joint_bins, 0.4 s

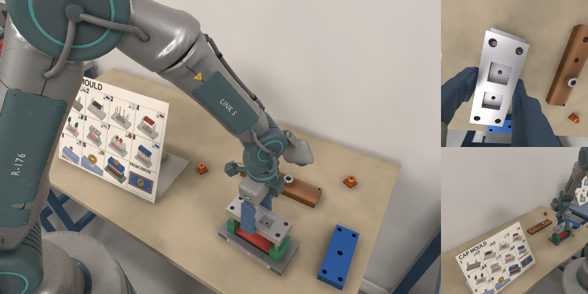R joints 16 29 119 5 27 58, 505 -126 114, 10 2 -100, 98 19 10, 58. Torso joints 246. Base. Camera 154 -426 758, 45 57 -69, 75 -66 -6

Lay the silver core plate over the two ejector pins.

128 131 128 129 125 127 137 128 128 128 128
